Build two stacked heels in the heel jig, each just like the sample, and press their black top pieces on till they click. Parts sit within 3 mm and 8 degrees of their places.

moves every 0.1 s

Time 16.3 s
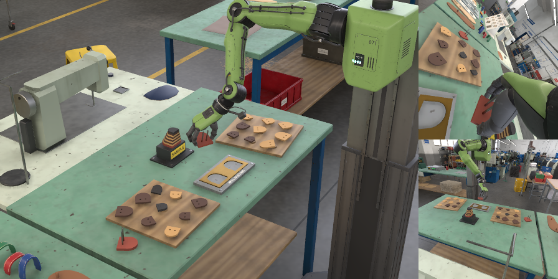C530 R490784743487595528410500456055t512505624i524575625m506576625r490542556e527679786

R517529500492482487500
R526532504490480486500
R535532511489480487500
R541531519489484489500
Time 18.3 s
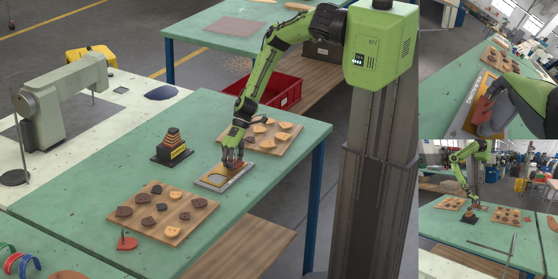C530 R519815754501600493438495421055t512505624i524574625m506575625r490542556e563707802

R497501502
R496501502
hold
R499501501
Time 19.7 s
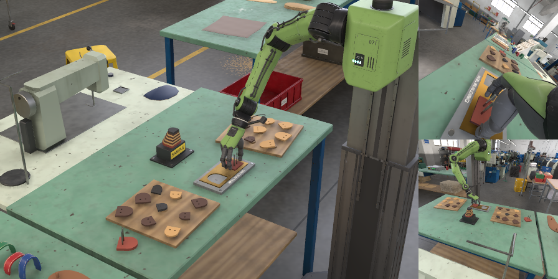C530 R519815754501600493438495422066t513500624i524580626m506581625r490542556e563707802

hold
hold
hold
R499493500501499498500t500498500i500507500m500507500r500499502
R498483500501498494500t501498500i500509500m500508500r500499505
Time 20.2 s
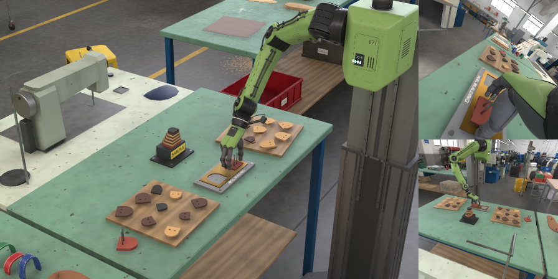C530 R518814755502600493438496421070t513498624i524582626m506583626r490542557e561706802

R497469500500496486500t502501500r500498506
R495463498499495480500t501504500r500499506
R485469490495498483500t501506500m500501500r500499505
R474478482491504490500t500505500r500500503
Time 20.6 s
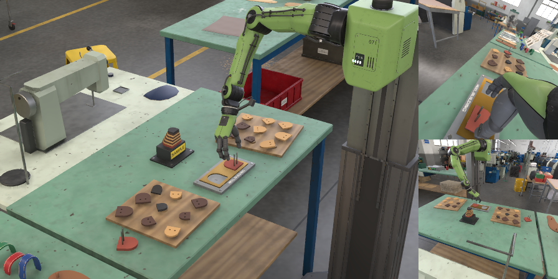C530 R516801753525597491443507418073t515501625i524589626m506589625r490540564e542689798

R462485475492510500500
R454489471496515507500
R448492473500521510500t500501500
R446494478502527511500
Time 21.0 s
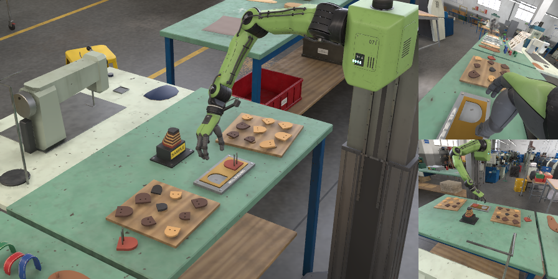C530 R497795741516597480427498432071t515504625i524589626m506589625r490540566e539691795

R451497486502530510500
R458498494502532509500
R466499501502533507500
R474499505502533506500
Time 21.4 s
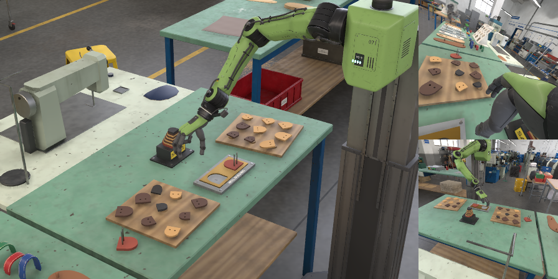C530 R477793738495598481405490472070t515504625i524589626m506589625r490540566e542700793

R481500507502534505500
R488501508502534503500
R495502508502534502500
R501502509502533501500
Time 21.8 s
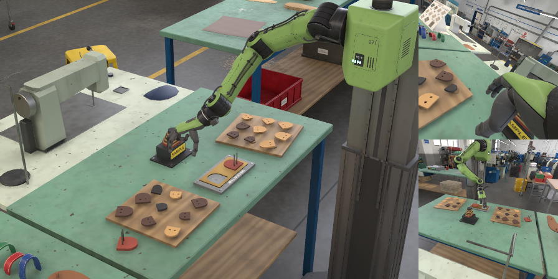C530 R471794742482598489403485521070t515504625i524589626m506589625r490540566e546711790

R508501508501533500500
R514501506501533499500
R521503504501533497500
R528504501502533496500
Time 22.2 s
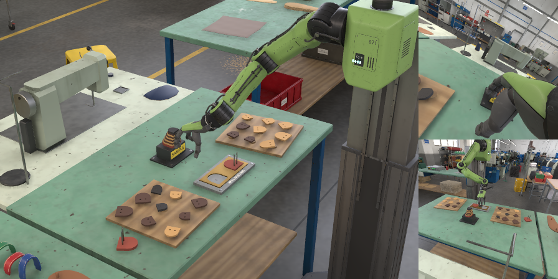C530 R477795745481598499425486564070t515504625i524589626m506589625r490540566e550723782

R536506498502532494500
R540509495503530493500
R533510494502523493500
R522509494501515494500
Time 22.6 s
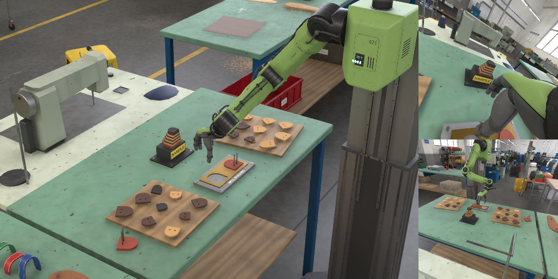C530 R492798744491599508457489589070t515504625i524589626m506589625r490540566e555734772

R512506496501508497500
hold
hold
R500500500
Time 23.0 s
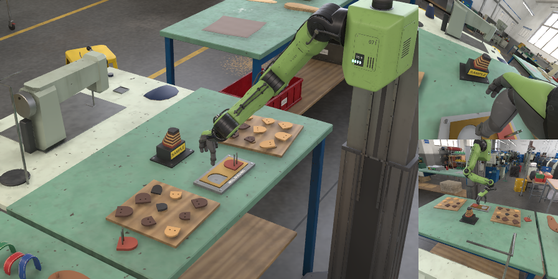C530 R495799743495599509463490592070t515504625i524589626m506589625r490540566e555736769

hold
B506500499
B516500495
B528500491
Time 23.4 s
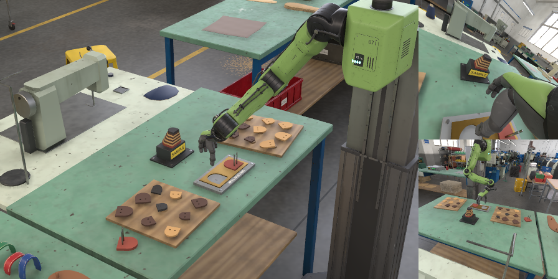C530 R494799742494599508463490592070t515504625i524589626m506589625r490540566e554736767

B538500487
B548499485
B556499482
B561499481
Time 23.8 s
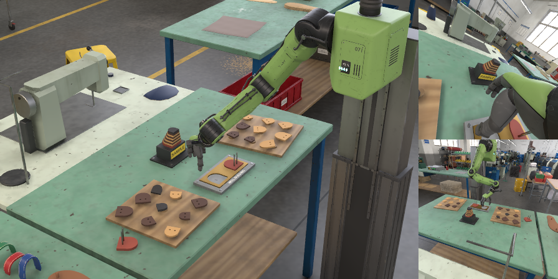C530 R482799732495599509467490594070t515504625i524589626m506589625r490540566e543736755

B564499480
R500500500 B566499479
B566499480
B563499480
